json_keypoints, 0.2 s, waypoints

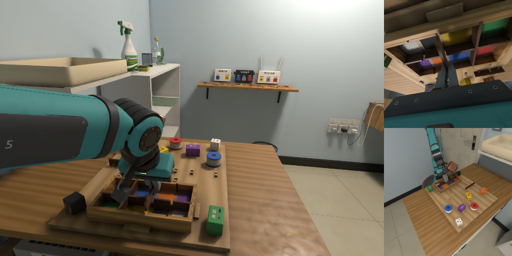R 467 -137 71, 45 -1 -89, 2 100 0, 4. Camera 58 -268 402, 92 9 -37, 11 -99 3
{"arm": {"points": [413.1, -135.6, 178.6, 466.9, -148.7, 71.5, 467.3, -124.6, 71.4]}}

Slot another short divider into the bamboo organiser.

{"arm": {"points": [413.7, -135.1, 170.7, 467.5, -146.2, 63.5, 467.8, -126.1, 63.5]}}
